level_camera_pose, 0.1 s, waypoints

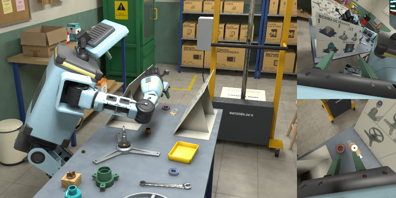R 97 728 1947, 36 80 48, 81 0 -59, 37. L -284 546 2175, 48 45 -75, -73 -28 -63, 77. Base. Camera 847, 0 36 93, 100 0 0
R524682737536580548581500441037 L429636794548545425427472437077 B500500500

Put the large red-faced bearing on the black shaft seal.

R525684742535580549581500442040 L429637794548545425427472437077
